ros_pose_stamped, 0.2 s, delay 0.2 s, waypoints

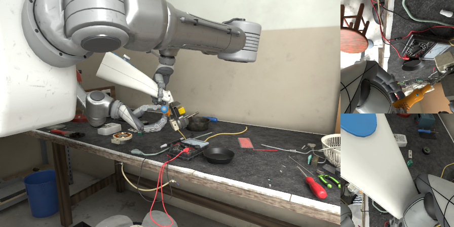R 576 -16 219, -37 -28 -89, 52 73 -45, 4, tips 18 42 130, 25 66 133, 6 60 131, -10 67 129. L 514 -73 190, 63 -71 31, 9 46 88, 18, tips 15 -31 133, 26 -63 135, 7 -67 134, -10 -65 131. Camera -220 -582 389, 82 53 -22, 54 -84 -1
right_pose: {position: {x: 0.5762, y: -0.0160, z: 0.2187}, orientation: {x: -0.313, y: -0.919, z: 0.196, w: 0.135}}
right_gripper: {position: 0.0042}
right_thumb: {thumb_x: 0.0175, thumb_y: 0.0422, thumb_z: 0.1304}
right_index: {index_x: 0.0251, index_y: 0.0657, index_z: 0.1327}
right_middle: {middle_x: 0.0061, middle_y: 0.0595, middle_z: 0.1308}
right_ring: {ring_x: -0.0104, ring_y: 0.0667, ring_z: 0.1290}
left_pose: {position: {x: 0.5140, y: -0.0732, z: 0.1902}, orientation: {x: 0.500, y: 0.310, z: 0.136, w: 0.797}}
left_gripper: {position: 0.0176}
left_thumb: {thumb_x: 0.0155, thumb_y: -0.0313, thumb_z: 0.1335}
left_index: {index_x: 0.0257, index_y: -0.0630, index_z: 0.1346}
left_middle: {middle_x: 0.0069, middle_y: -0.0671, middle_z: 0.1342}
left_ring: {ring_x: -0.0102, ring_y: -0.0650, ring_z: 0.1305}

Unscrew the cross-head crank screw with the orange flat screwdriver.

right_pose: {position: {x: 0.5761, y: -0.0150, z: 0.2214}, orientation: {x: -0.318, y: -0.919, z: 0.195, w: 0.131}}
right_gripper: {position: 0.0000}
right_thumb: {thumb_x: 0.0093, thumb_y: 0.0663, thumb_z: 0.1198}
right_index: {index_x: 0.0235, index_y: 0.0561, index_z: 0.1306}
right_middle: {middle_x: 0.0065, middle_y: 0.0564, middle_z: 0.1292}
right_ring: {ring_x: -0.0106, ring_y: 0.0586, ring_z: 0.1263}
left_pose: {position: {x: 0.5334, y: -0.0979, z: 0.2025}, orientation: {x: 0.421, y: 0.417, z: 0.215, w: 0.776}}
left_gripper: {position: 0.0035}
left_thumb: {thumb_x: 0.0086, thumb_y: -0.0680, thumb_z: 0.1173}
left_index: {index_x: 0.0227, index_y: -0.0503, index_z: 0.1298}
left_middle: {middle_x: 0.0057, middle_y: -0.0527, middle_z: 0.1276}
left_ring: {ring_x: -0.0103, ring_y: -0.0581, ring_z: 0.1277}
